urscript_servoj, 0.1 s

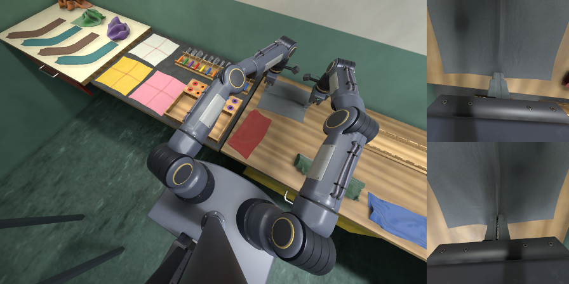R joints -5 77 -1 24 -19 81 -84, 697 -157 834, 0 0 -100, 100 4 0, 2. L joints -8 81 30 21 -49 87 -67, 687 70 850, 0 0 -100, -100 -5 0, 0. Torso joints 474. Base. Head 30 66. Camera 26 29 1464, 35 20 -92, 50 -87 0
servoj([-0.0864, 1.3451, -0.0206, 0.4155, -0.3306, 1.4143, -1.4741]) # right
rq_move(250) # right
servoj([-0.1330, 1.4180, 0.5318, 0.3624, -0.8629, 1.5240, -1.1738]) # left
rq_move(255) # left
set_torso([0.474])
set_base([0.000, 0.000, 0.0000])
set_head([0.5187, 1.1540])

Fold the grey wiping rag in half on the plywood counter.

servoj([-0.0852, 1.3475, -0.0211, 0.4157, -0.3315, 1.4132, -1.4753]) # right
rq_move(245) # right
servoj([-0.1334, 1.4188, 0.5317, 0.3602, -0.8629, 1.5246, -1.1746]) # left
rq_move(195) # left
